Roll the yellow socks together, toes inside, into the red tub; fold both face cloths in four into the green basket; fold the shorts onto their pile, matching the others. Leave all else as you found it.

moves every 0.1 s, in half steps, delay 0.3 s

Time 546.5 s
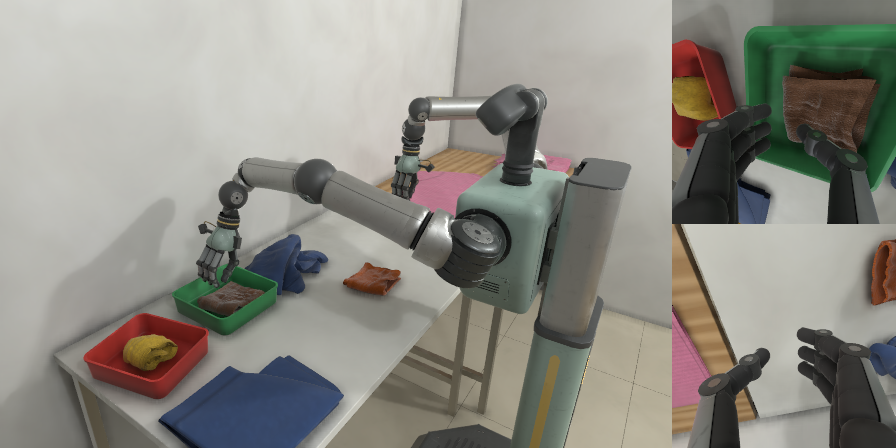C524 R561646631495600493437491423032t500474645i523523647m500524646r477523647e638568626 L420663524478596480554529579029t500524645i523477646m500478647r477477646e490582488

L545472531514500493500
L545470531514500493500
L541472528512498494500e508476489
L538474526511498495500t500499500e511476495
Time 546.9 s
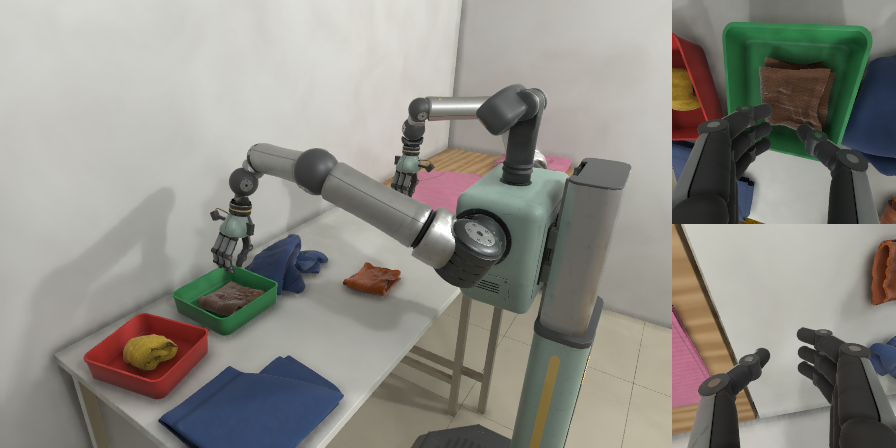C524 R561646631495600493437491423032t500474645i523523647m500524646r477523647e638568626 L429658531482598488554520582029t500524645i523477646m500478647r477478646e490577484

L533478521509498495500e509482495
L526484516507500496500e505490497
L515490508505500497500e502496499
hold
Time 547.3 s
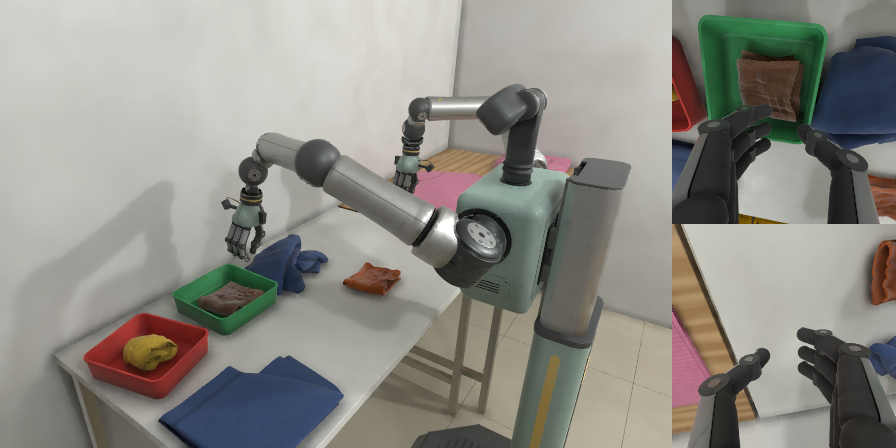C524 R561647631495600493437491423032t500474645i523523647m500524646r477523647e638568626 L437652538486599497554510584029t500524645i523478646m500478647r477478646e491571480

hold
hold
hold
hold
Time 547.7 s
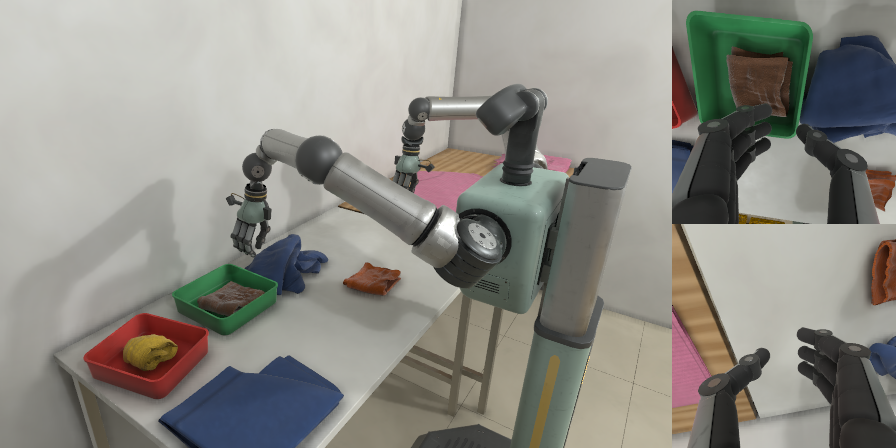C524 R561646631495600493437491423032t500474645i523523647m500524646r477523647e638568626 L440650540488599500554507584029t500524645i523478646m500478647r477478646e492569479

hold
L500500496
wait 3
L519500502502500499500
L538502503505500497500
L556504505508498494500
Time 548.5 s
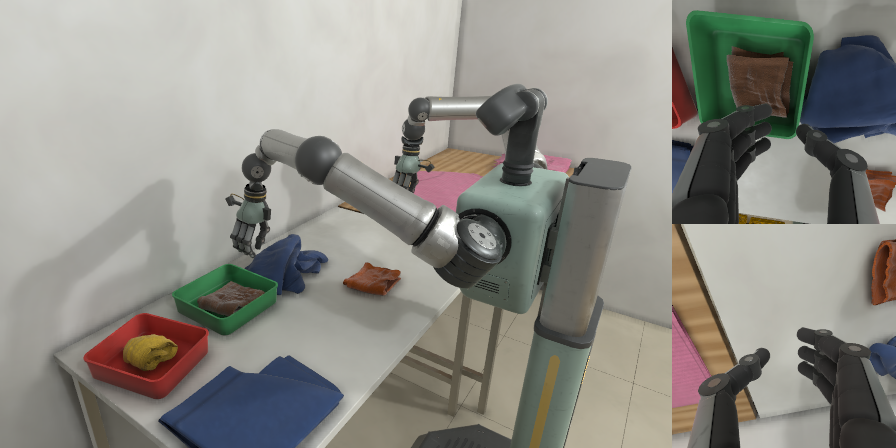C524 R561646631495600493437491423032t500474645i523523647m500524646r477523647e638568626 L440651540488599500554507584029t500524645i523478646m500478647r477478646e492569478

L570504505509498491500
L575506507511498490500
L574508509511498490500
L574508509510498488500
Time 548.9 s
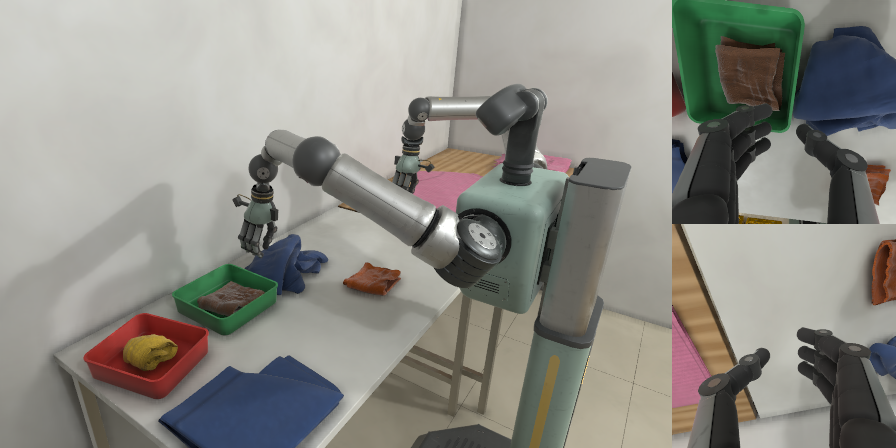C524 R561646631495600493437491423032t500474645i523523647m500524646r477523647e638568626 L447651541490599503553503585029t500524645i523478646m500478647r477478646e491568474

L574506509508498489500
L575506507509498491500
L575508507511498490500
L572510506510498488500
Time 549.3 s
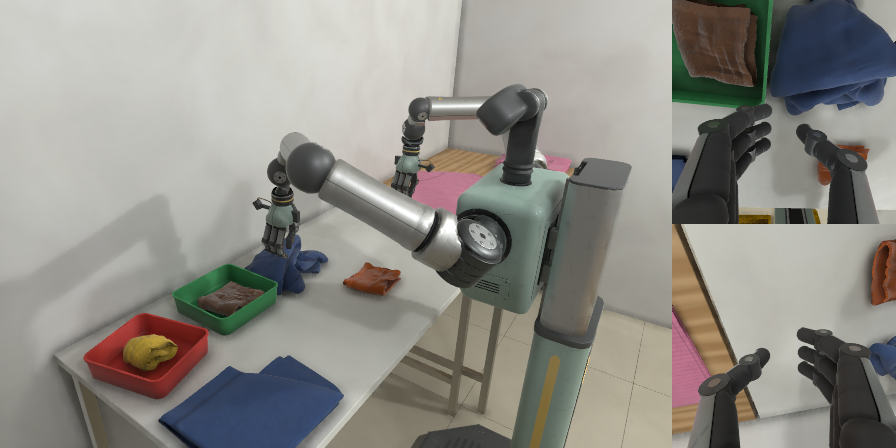C524 R561646631495600493437491423032t500474645i523523647m500524646r477523647e638568626 L463653543497599510552493585029t500524645i523478646m500478647r477478646e488569465

L572514504510498488500
L572518501511498490500
L570522496509498491500
L569526494510498493500e491520482
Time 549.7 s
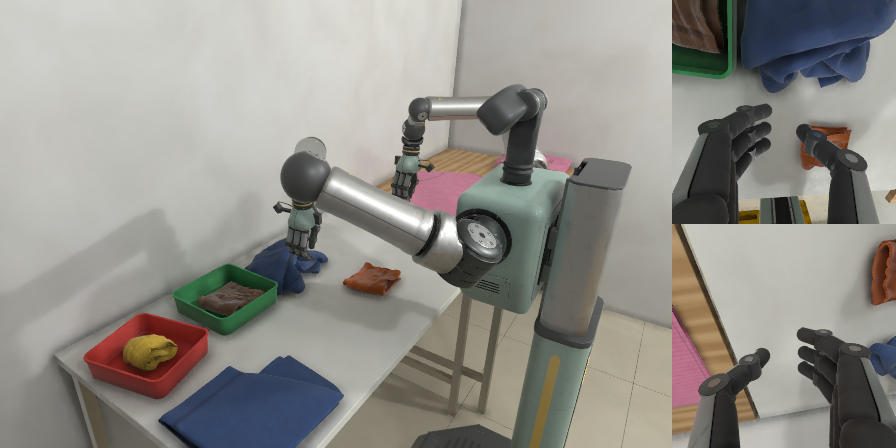C524 R561646631495600493437491423032t500474645i523523647m500524646r477523647e638568626 L480655546504598517549483585029t500524645i523478646m500478647r477478646e486572460

L570530492510500493500
L569530490509500491500
L569532490509498491500
L563538493510498493500
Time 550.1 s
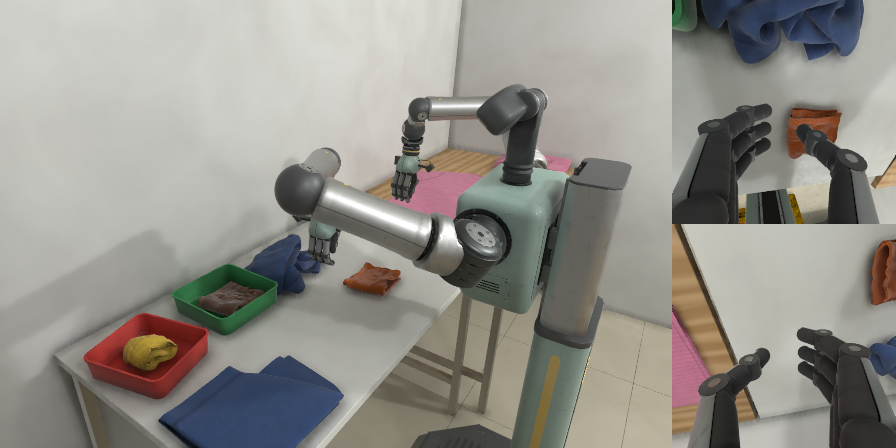C524 R561646631495600493437491423032t500474645i523523647m500524646r477523647e638568626 L498661546511596525546473584029t500524645i523478646m500478647r477478646e483578454

L557542498510500493500
L548546502506500495500
L537546506
L524538508
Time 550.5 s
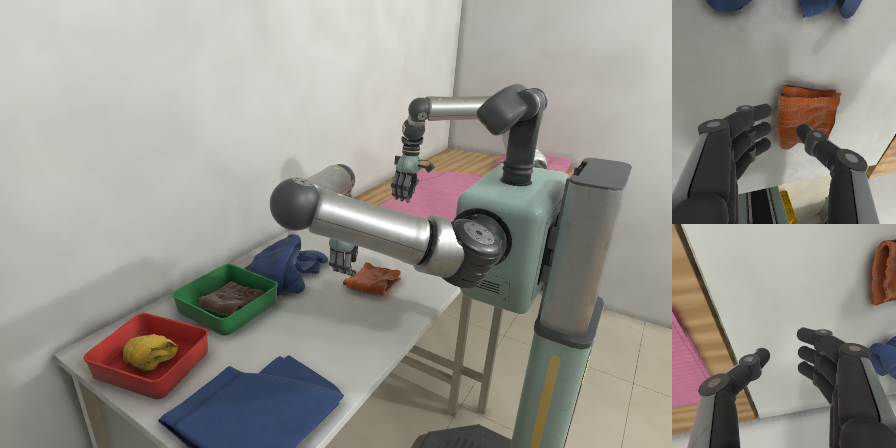C524 R561646631495600493437491423032t500474645i523523647m500524646r477523647e638568626 L510668545515594531544466583029t500524645i523478646m500478647r477478646e481583452

L516528505
L507514501
hold
hold
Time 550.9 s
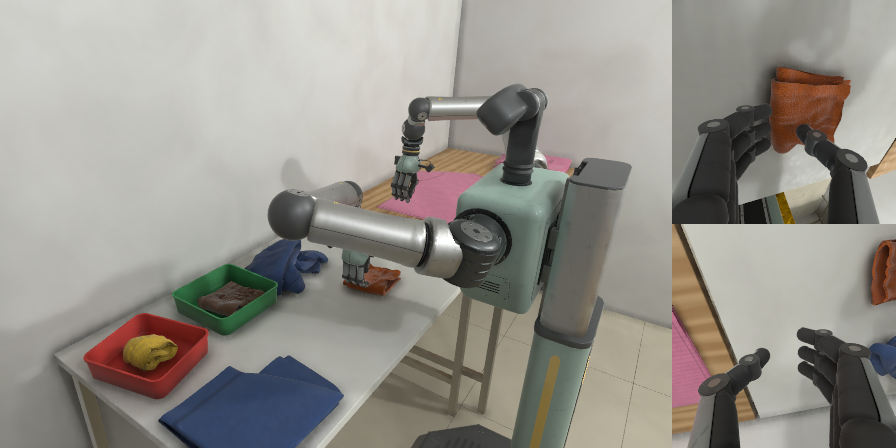C524 R561646631495600493437491423032t500474645i523523647m500524646r477523647e638568626 L519677546517593533543463582029t500524645i523478646m500478647r477478646e480590456

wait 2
L500498500
hold
L499498498
hold
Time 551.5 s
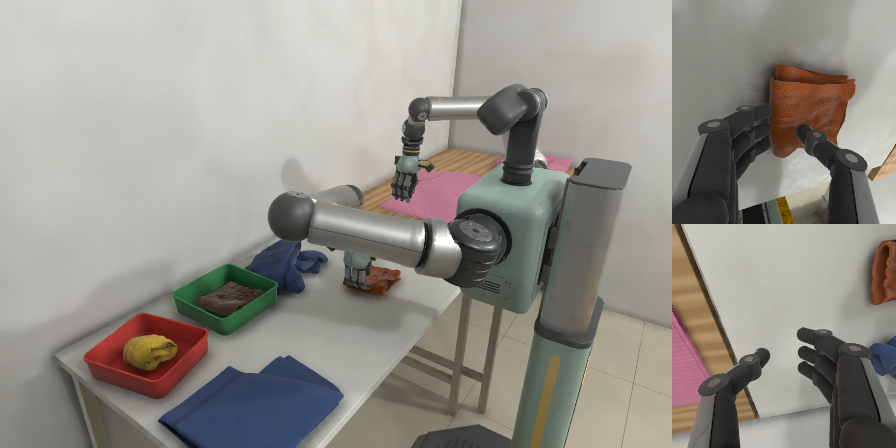C524 R561646631495600493437491423032t500474645i523523647m500524646r477523647e638568626 L520679547517593533543463582029t500524645i523478646m500478647r477478646e480591457

hold
hold
L502508499
L503518501e500504509
L503522501
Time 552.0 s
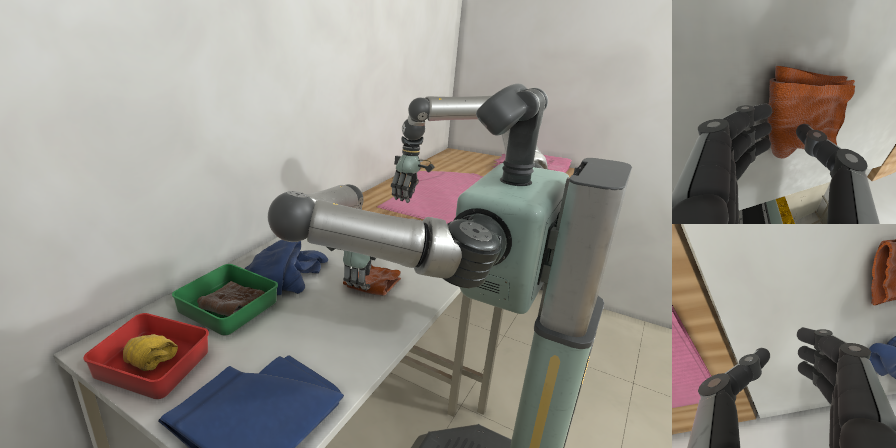C524 R561646631495600493437491423032t500474645i523523647m500524646r477523647e638568626 L519679547517593533543463582029t500524645i523478646m500478647r477478646e480591457

L503520501
L503522501
L503520501
L502512499
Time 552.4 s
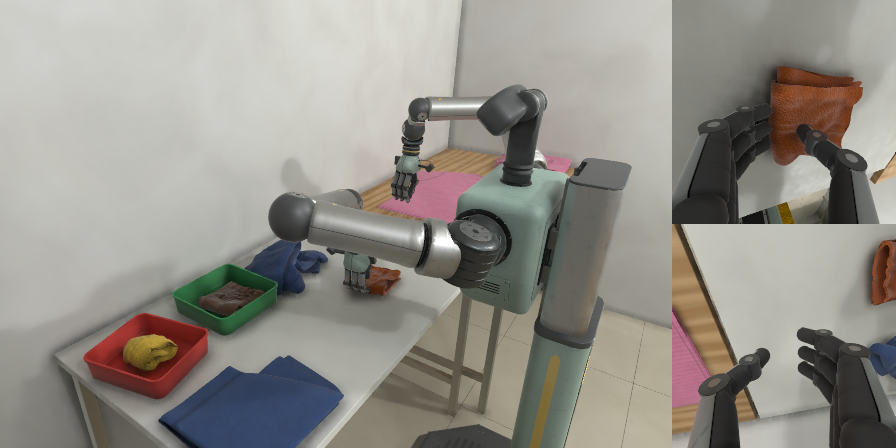C524 R561646631495600493437491423032t500474645i523523647m500524646r477523647e638568626 L520684548517593533543463582029t500524645i523478646m500478647r477478646e479593459

hold
hold
hold
Lt500484498i500508500m500510498r500508500
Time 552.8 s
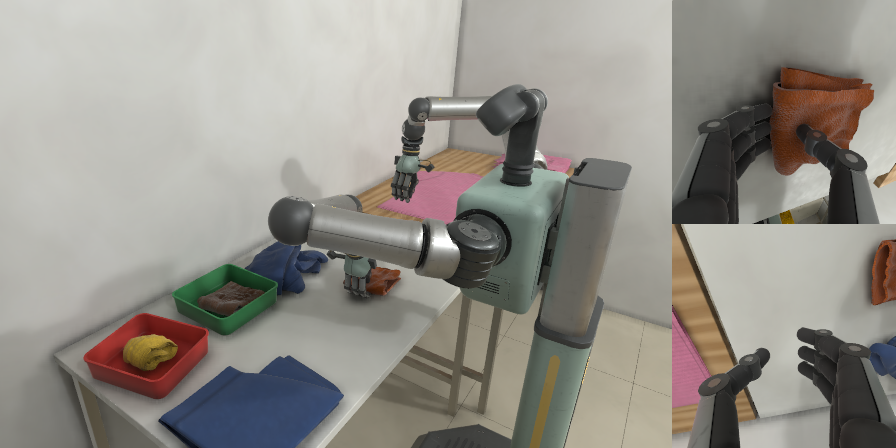C524 R561646631495600493437491423032t500474645i523523647m500524646r477523647e638568626 L520687548517593533543463582029t500524645i523478646m500478647r477478646e479595459

hold
Lt500484498m500510499
Lt500489498m500509499
Lm500510498
Lm500511497
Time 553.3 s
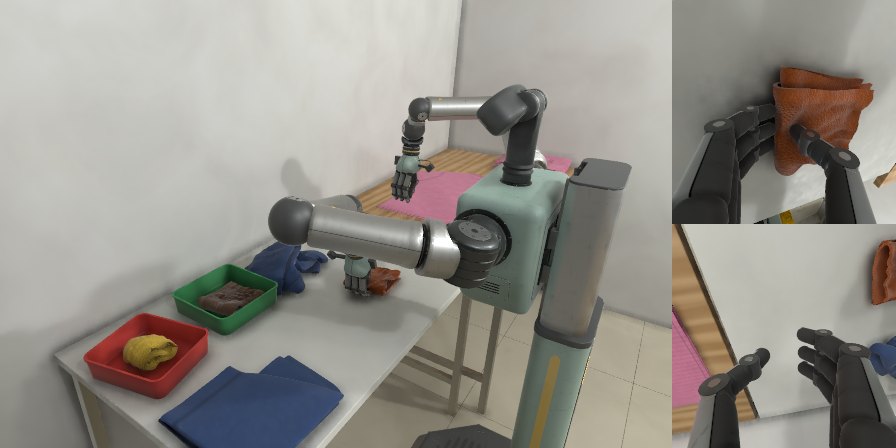C524 R561646631495600493437491423032t500474645i523523647m500524646r477523647e638568626 L520687548517593533543463582011t500513644i523484646m500484646r477484647e479595459

Lm500511497
hold
hold
L502488499498500501500
L503476501496500502500
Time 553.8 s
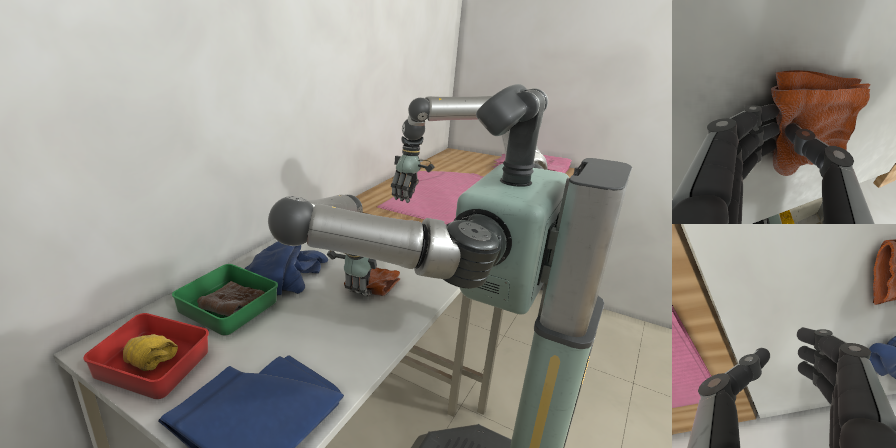C524 R561646631495600493437491423032t500474645i523523647m500524646r477523647e638568626 L520687548517593533543463582005t500511645i523485646m500488646r477485646e479594459

L503472501495500503500
L503472501495500503500
L503472501495500503500
L503474501495500503500
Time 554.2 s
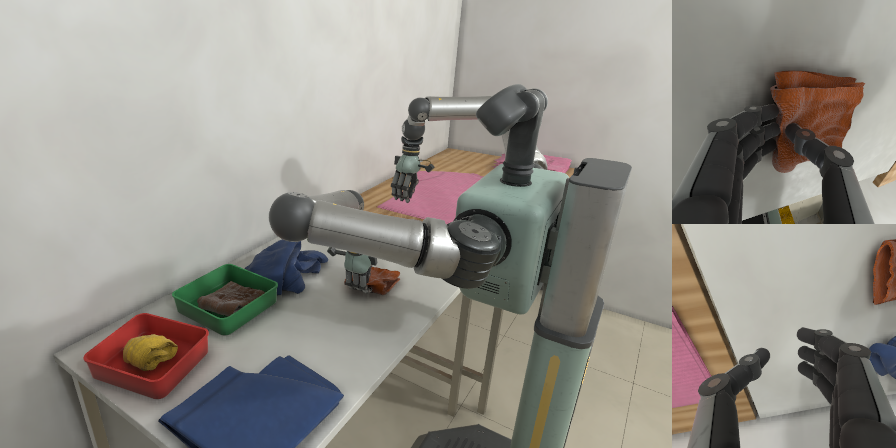C524 R561646631495600493437491423032t500474645i523523647m500524646r477523647e638568626 L520683548516594531543465583005t500511645i523485646m500488646r477485646e480591461

L502484499
hold
hold
hold
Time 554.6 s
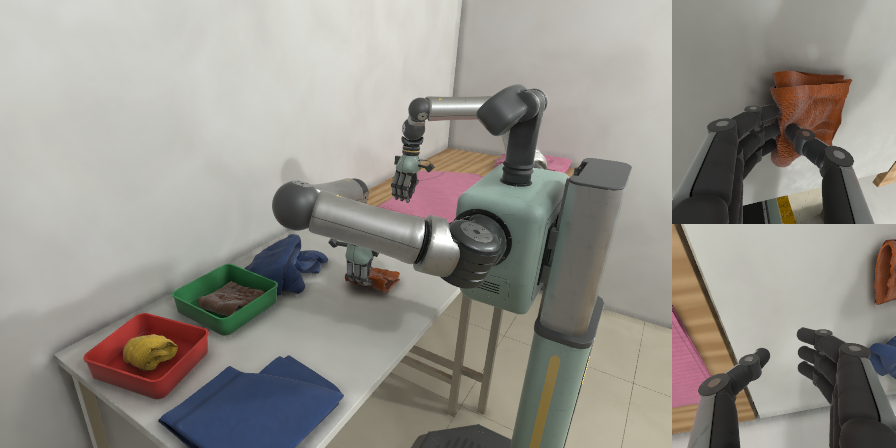C524 R561646631495600493437491423032t500474645i523523647m500524646r477523647e638568626 L521678549515595528544469584005t500511645i523485646m500488646r477485646e481587464

hold
L499484498498500501500
L499466498495500503500
L497448499494500505500
L495438498494500505500
L489436496493500504500
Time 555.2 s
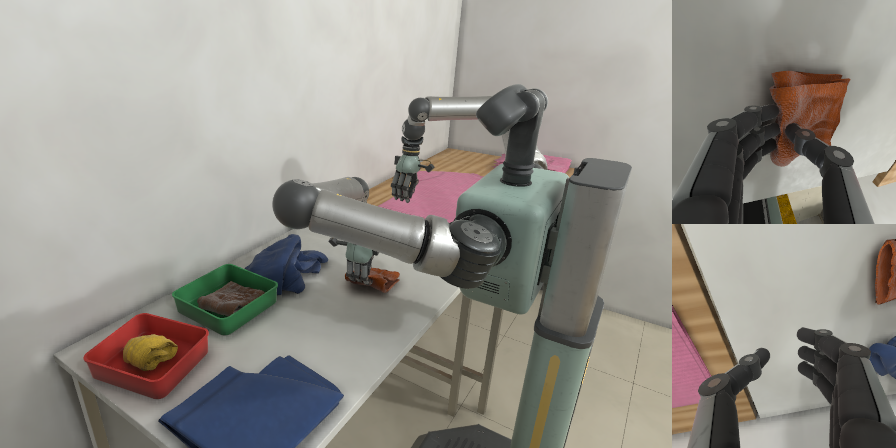C524 R561646631495600493437491423032t500474645i523523647m500524646r477523647e638568626 L520677549515595527544469584005t500511645i523485646m500488646r477485646e481587464

L485434496493500504500e519454502
L480436497494502505500e520452499
L477440498496504506500
L470442497496504506500
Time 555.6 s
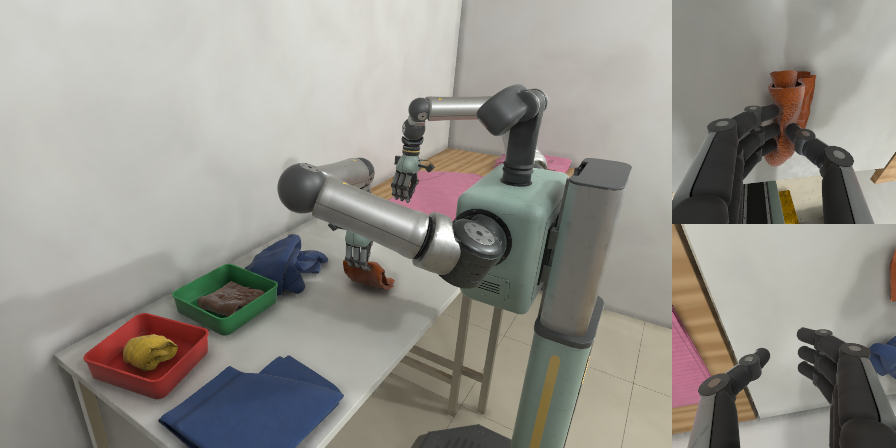C524 R561646631495600493437491423032t500474645i523523647m500524646r477523647e638568626 L518663549511597522545476586005t500511645i523485646m500489646r477485646e485575465

L464448496495502507500
L454454494496502506500
L448462495
L445470492501502502500e514474484
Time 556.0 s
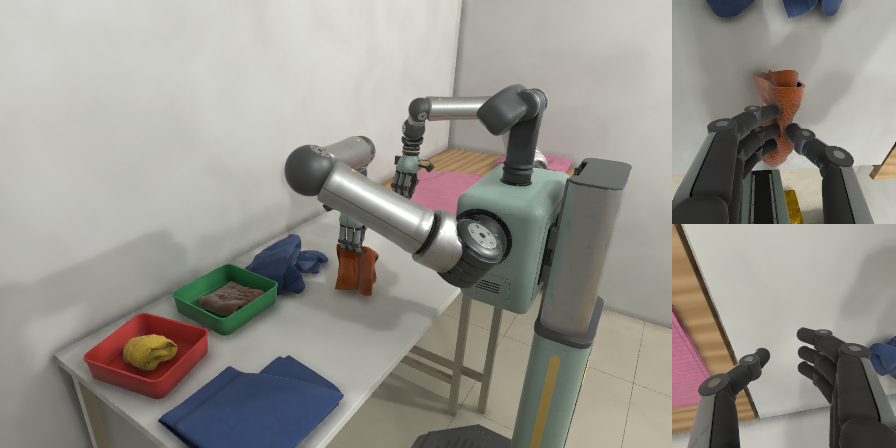C524 R561646631495600493437491423032t500474645i523523647m500524646r477523647e638568626 L512650548507598518548481586005t500511645i523485646m500489646r477485646e489567464

L440474492e517470485
L441476494502502504500
L439480495
L444482495501502502500
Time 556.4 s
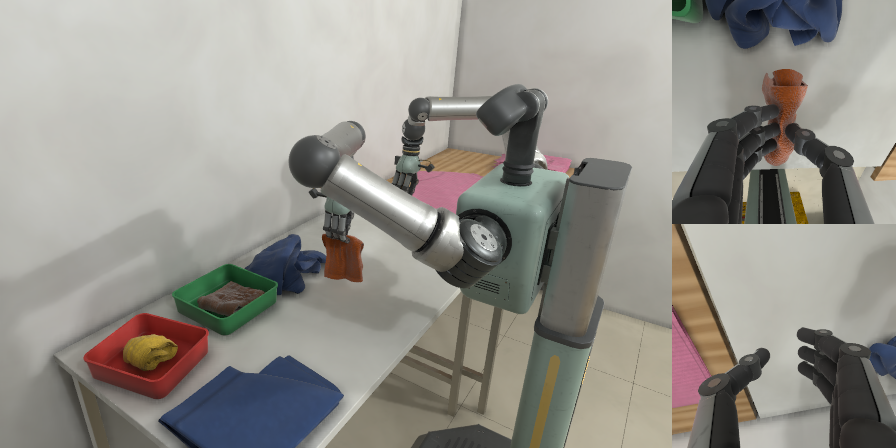C524 R561647631495600493437491423032t500474645i523523647m500524646r477523647e638568626 L502643548505598517549483585004t500511645i523485646m500489646r477485646e491563461

L451484496
L462486495501500502500
L475490495501500502500
hold
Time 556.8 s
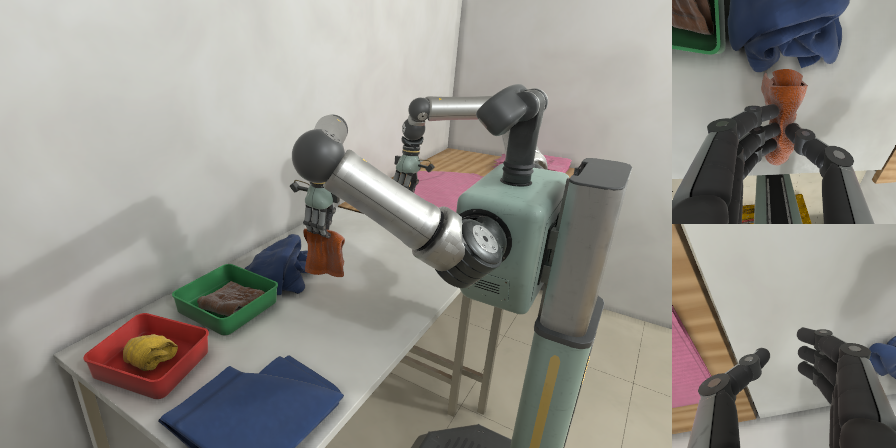C524 R561646631495600493437491423032t500474645i523523647m500524646r477523647e638568626 L489639547504598518551483584004t500511645i523485646m500489646r477485646e492561459

L498496496501500502500
L501498497
hold
hold
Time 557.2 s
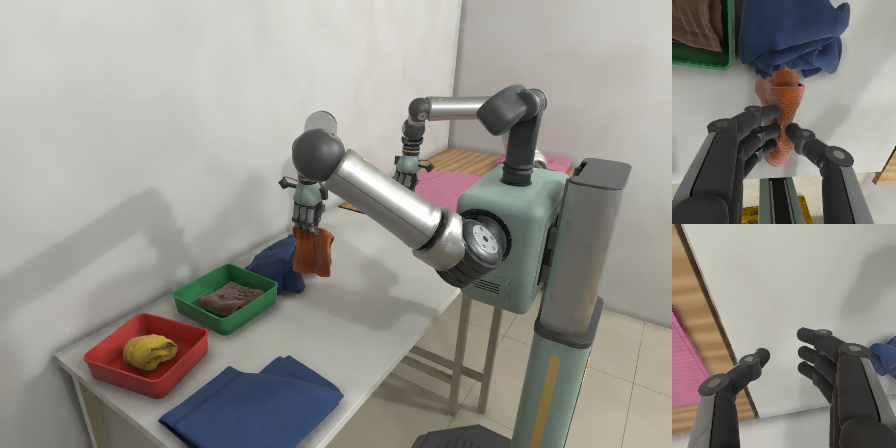C524 R561646631495600493437491423032t500474645i523523647m500524646r477523647e638568626 L482637547503598518551482584004t500511645i523485646m500489646r477485646e493561458

hold
hold
L503500496
hold
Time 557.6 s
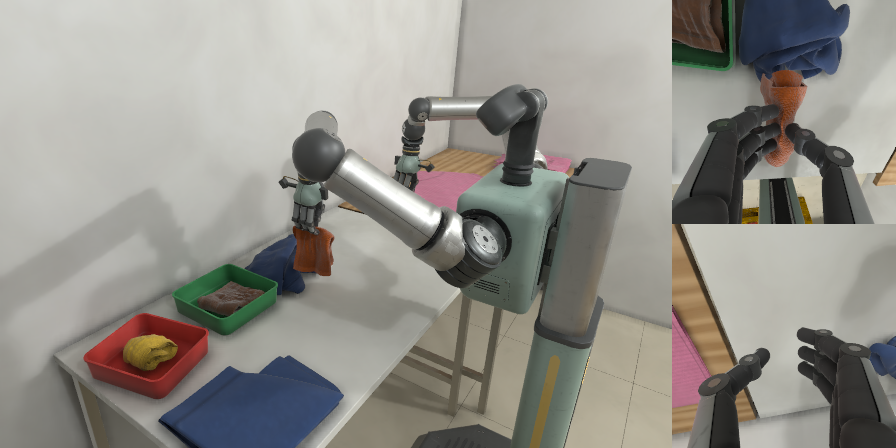C524 R561646631495600493437491423032t500474645i523523647m500524646r477523647e638568626 L482637547503598519551483584004t500511645i523485646m500489646r477485646e493561458

hold
hold
hold
hold
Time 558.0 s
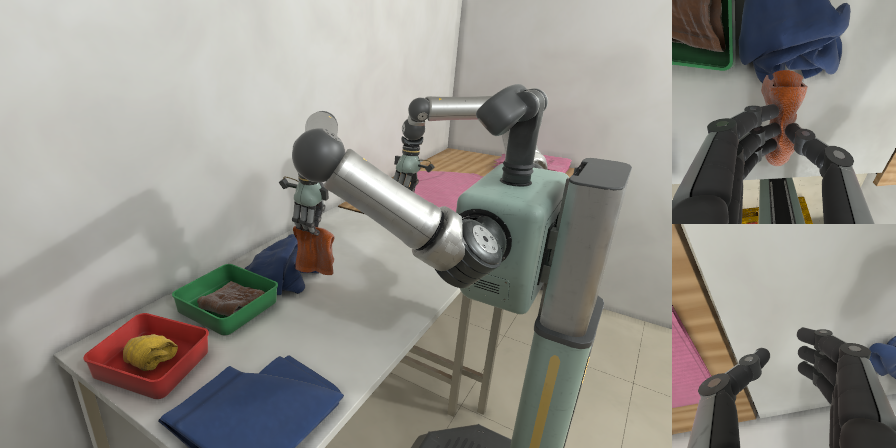C524 R561646631495600493437491423032t500474645i523523647m500524646r477523647e638568626 L483637546503598518551483584004t500511645i523485646m500489646r477485646e493561458

hold
hold
hold
hold
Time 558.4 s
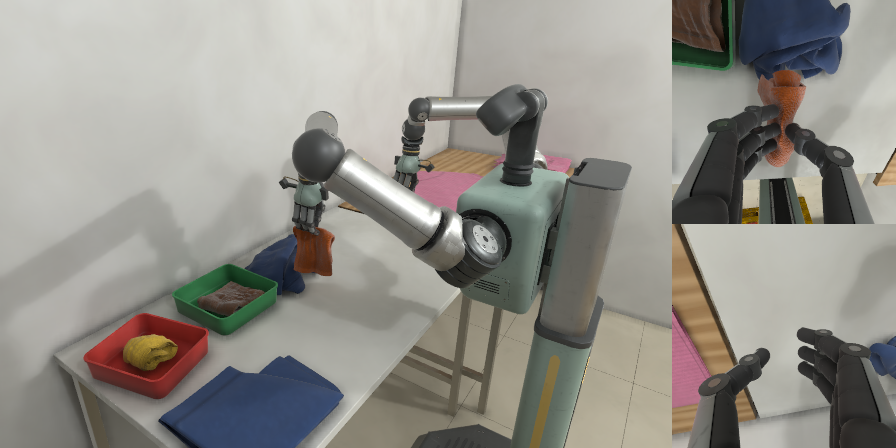C524 R561646631495600493437491423032t500474645i523523647m500524646r477523647e638568626 L483637546503598519551483584004t500511645i523485646m500489646r477485646e493561458

hold
hold
hold
hold
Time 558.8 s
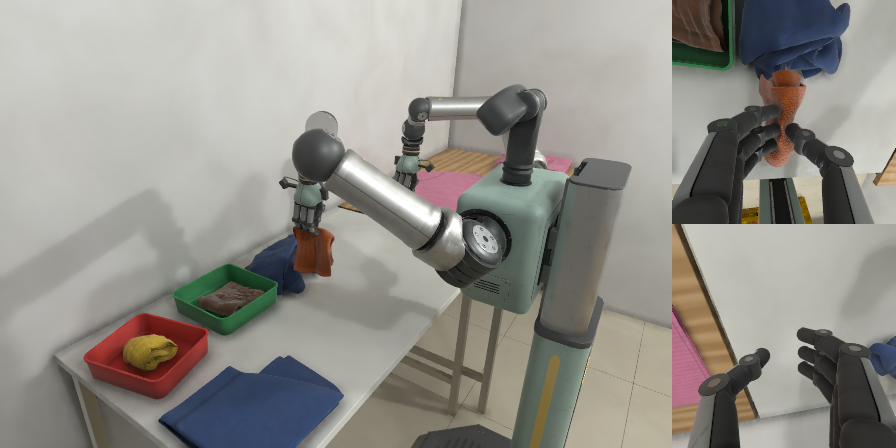C524 R561646631495600493437491423032t500474645i523523647m500524646r477523647e638568626 L483637546503598519551483584004t500511645i523485646m500489646r477485646e493561458

L487498497
L471498497502502499500
L454498494504502500500
L445498492504502500500
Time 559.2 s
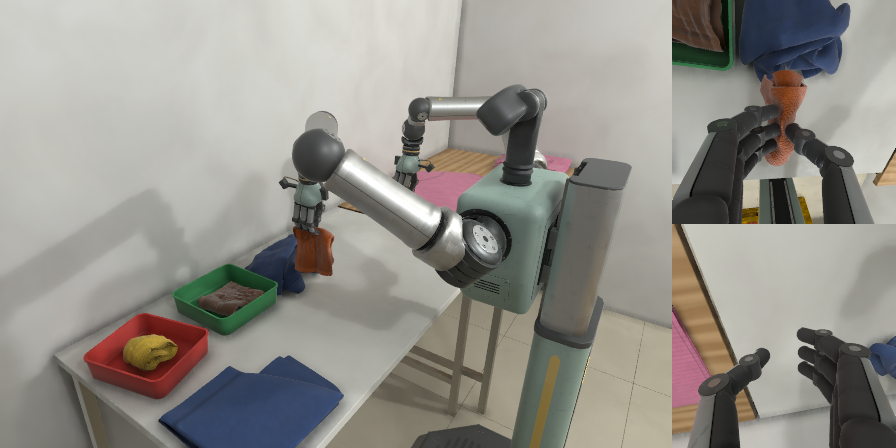C524 R561646631495600493437491423032t500474645i523523647m500524646r477523647e638568626 L482637547503598519551483584004t500511645i523485646m500489646r477485646e493561459

L440498492504502500500
L441498494504502500500
L441496494505502502500
L440496492
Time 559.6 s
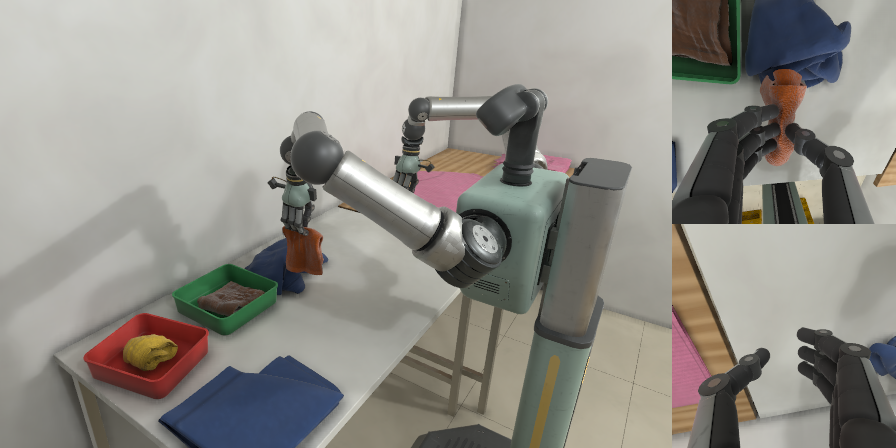C524 R561646631495600493437491423032t500474645i523523647m500524646r477523647e638568626 L473637546504598521552481583004t500511645i523485646m500489646r477485646e492562458

L441498494504502500500
L441498494504502500500
L440498492505502502500
L442500491
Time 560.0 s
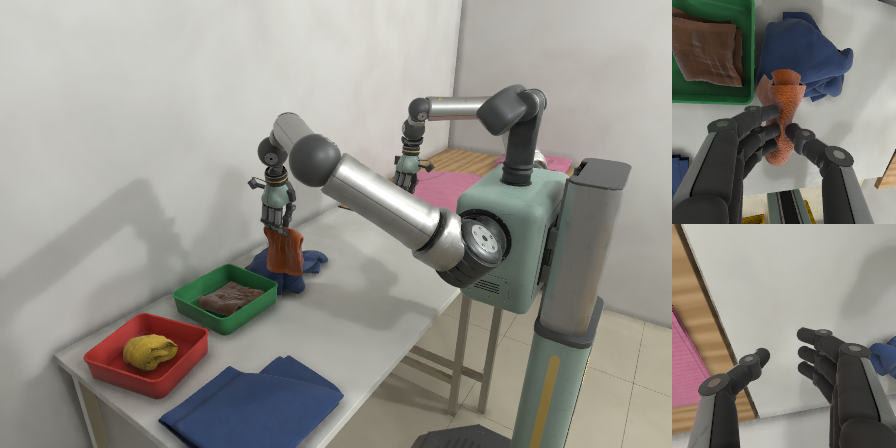C524 R561646631495600493437491423032t500474645i523523647m500524646r477523647e638568626 L460636545504597523553478582004t500511645i523485646m500489646r477485646e491563459

L443504489504500500500
L444504490507500496500
L446506487507500496500
L453506488507500496500
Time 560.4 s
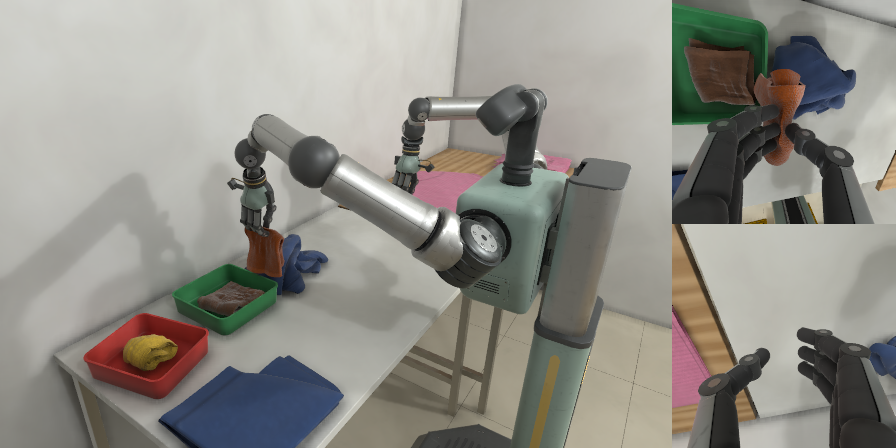C524 R561646631495600493437491423032t500474645i523523647m500524646r477523647e638568626 L445637544504596527555476580004t500511645i523485646m500489646r477485646e490566464

L463504489505500497500
L476502492
L489502496503500501500
hold
